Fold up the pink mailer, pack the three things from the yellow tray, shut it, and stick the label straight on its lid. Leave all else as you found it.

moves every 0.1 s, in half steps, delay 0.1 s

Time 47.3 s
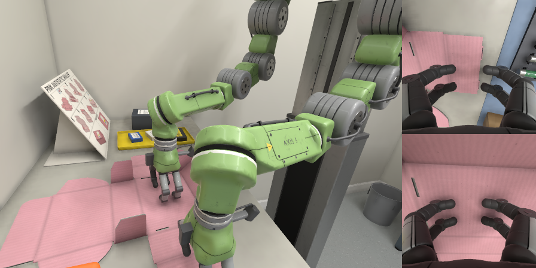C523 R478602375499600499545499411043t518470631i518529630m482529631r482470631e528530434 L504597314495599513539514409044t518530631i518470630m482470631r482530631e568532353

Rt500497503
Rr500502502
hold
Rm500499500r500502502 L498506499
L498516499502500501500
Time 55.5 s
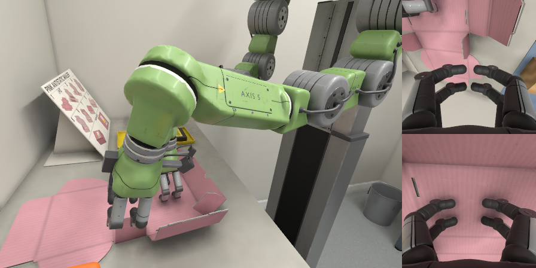C523 R478602375499600499545499411043t519471630i518530630m482530631r482470630e528530434 L462572324466593513532524408008t518513631i518490631m482490631r482510631e549520353

L433538520462488494500t500496500i500505500m500505500r500495500
Rm500501501r500497503 L451548516472492497500t500495500i500504500
L472564508484496499500t500495500i500503500
L491576501t500495500
L502574501t500497498i500505497m500507496r500493496
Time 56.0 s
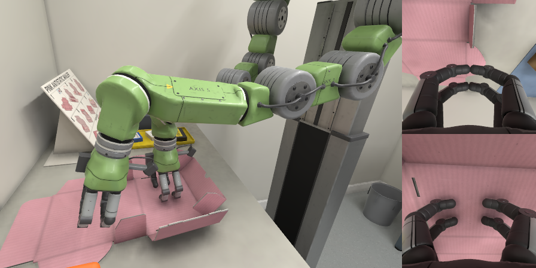C523 R478602375499600499545499411043t519471630i518530630m482530631r482471630e528530434 L450584327470595488539501408000t518507631i518494631m482494632r482507632e541521359

L515552505i500505497m500506497r500494497
Rt499499501 L526522511
Rm500500501 L533492515
L535472515
Ri500506506r500496504 L544468519497500501500t500494496i500509495m500512493r500488493
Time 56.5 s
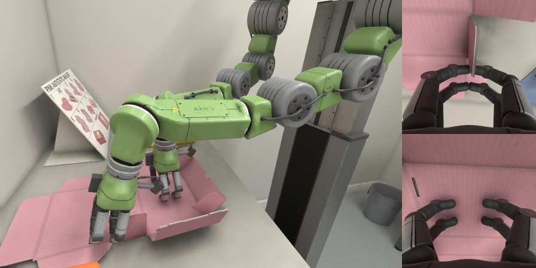C523 R478602375499600499545499411043t518471630i518530630m482530631r482471630e528530434 L454590329469594488539501408000t518507631i518496630m482494632r482506632e548527361

L553470524497500503500t500487490i500520485m500523483r500477483
Rt500498502 L560480528496500505500t500481484i500528475m500530472r500470472
R508528509 L564490531497500510500i500527475
R508516509503504499500 L565504534495500515500r500470473
R506498508502506501500i500507505 L565516534492500518500i500527476m500529474
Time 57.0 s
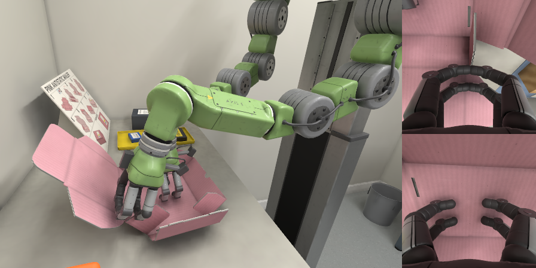C523 R478602375500600499545499411043t518470631i518529631m482529631r482470631e528529434 L467582335462591484539500408000t518506629i518497630m482495631r482505631e567536369

R506472508499508502500 L562528530489500522500r500471474
R505444510492508506500t500501499m500500499r500497501 L557534527491500522500
R508420515481506513500i500499498r500502498 L539532517493500515500t501482486
R514414521475502517500i500495496r500503497
R519422527473498519500i500494495r500503497
